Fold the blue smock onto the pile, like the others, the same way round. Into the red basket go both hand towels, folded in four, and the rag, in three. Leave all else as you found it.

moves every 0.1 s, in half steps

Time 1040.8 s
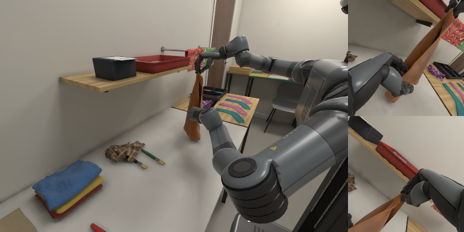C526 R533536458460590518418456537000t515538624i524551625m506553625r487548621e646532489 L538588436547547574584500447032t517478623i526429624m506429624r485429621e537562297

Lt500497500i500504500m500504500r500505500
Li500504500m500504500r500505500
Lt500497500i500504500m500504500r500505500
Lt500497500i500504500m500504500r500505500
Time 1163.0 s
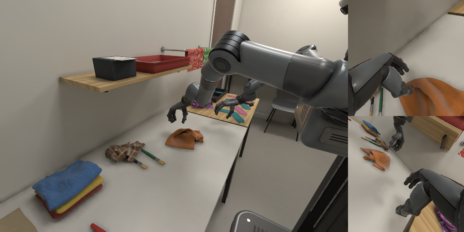C526 R585613489466594502406466507067t517505623i527588624m506589624r484588621e688516480 L509605449503600498585496447041t517480623i526423624m506422624r485423621e537507360

L493474445509526509500t501483497i499510499m500506499
L494478439507528508500t500499500i500501500m500500501e468486415
L494482439507528508500t500506501m500500501e468500406
L494490439507526508500
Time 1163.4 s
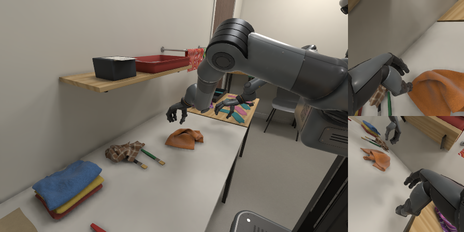C526 R585613489466594502406466507067t517505623i527588624m506589624r484588621e688516480 L508600437496600504573505431035t517476623i526426624m506424625r485424621e531504342

L496496436507528508500
L498500432506530505500
L497500429505528503500
L496500427506528501500
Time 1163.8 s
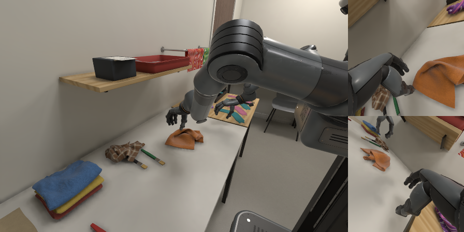C526 R585613489466594502406466507067t517505623i527588624m506589624r484588621e688516480 L507600423493599510556512418041t517482624i526424624m506424625r485424621e528507322

L497502425506530501500
L498502423505530503500
L500500424505530503500
L500500422506528501500
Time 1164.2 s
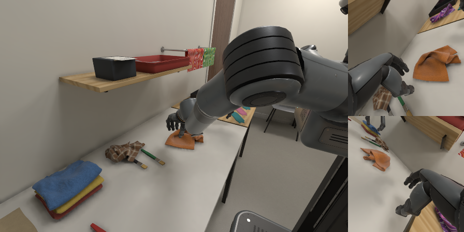C526 R585613489466594502406466507067t517505623i527588624m506589624r484588621e688516480 L506600407494598516536517408041t517482624i526424624m506424625r485424621e530511301

L501502429506526501500
L501500445504520502500
L500500464502512501500
hold
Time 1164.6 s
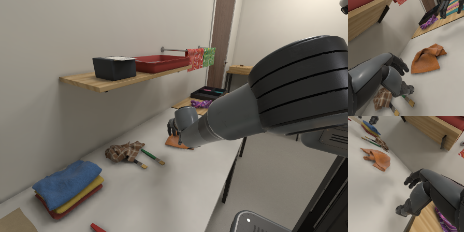C526 R585613489466594502406466506067t517505623i527588624m506589624r484588621e688516480 L507599395495598520522521405041t517482624i526424624m506424625r485424621e535513289

hold
hold
L500502500
hold
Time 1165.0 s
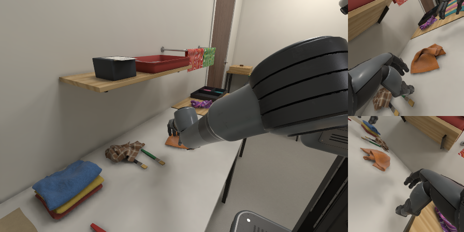C526 R585613489466594502406466507067t517505623i527588624m506589624r484588621e688516480 L507600395495598520522521405041t517482624i526424624m506424625r485424621e535514289

hold
L495496484500504500500
L488492465502506501500
L478488445504508500500
